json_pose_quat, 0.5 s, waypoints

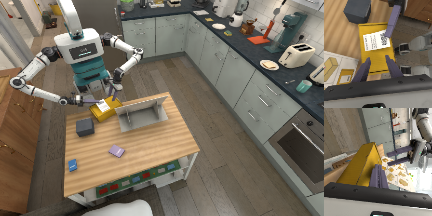R 402 -68 872, 30 91 -28, 40 14 90, 0. L 446 42 900, -7 -43 -90, -98 -13 14, 53. Base. Camera 1485 -149 1913, -53 37 -76, 55 83 2
{"right": {"position": [0.402, -0.068, 0.872], "rotation": [0.007, -0.262, -0.756, -0.600], "gripper": 0.000}, "left": {"position": [0.446, 0.042, 0.900], "rotation": [0.191, 0.744, -0.630, 0.117], "gripper": 0.053}, "base": [0.000, 0.000, 0.000]}

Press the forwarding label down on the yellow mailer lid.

{"right": {"position": [0.396, -0.069, 0.855], "rotation": [0.006, -0.263, -0.757, -0.598]}, "left": {"position": [0.457, -0.042, 0.875], "rotation": [0.192, 0.744, -0.629, 0.119]}}
